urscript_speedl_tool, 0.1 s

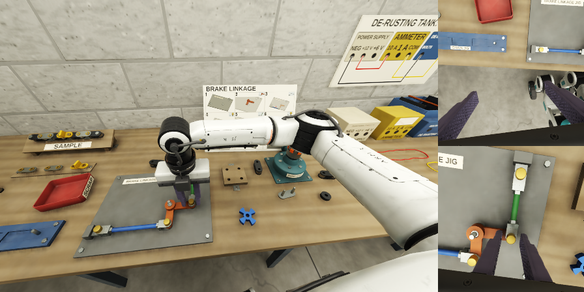R -89 436 242, 0 100 0, 100 0 10, 34. L -442 202 61, 0 100 0, 96 0 29, 128. Base. Camera 1259, 0 65 76, 100 0 0

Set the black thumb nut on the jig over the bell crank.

speedl(in_tool([-0.005, 0.040, -0.138, 0.00, 0.00, -0.17]), a=5) # right
rq_move(187) # right
speedl(in_tool([0.000, 0.000, 0.000, 0.00, 0.00, 0.00]), a=5) # left
rq_move(0) # left
set_base([0.000, 0.000, 0.00])
